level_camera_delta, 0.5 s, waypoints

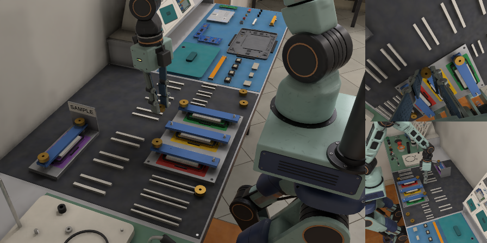R -65 597 845, 9 99 -7, 64 0 77, 25. Base. Camera 1477, 0 62 79, 100 0 0

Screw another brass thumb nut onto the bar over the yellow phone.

R530512482500457499492 B500500500
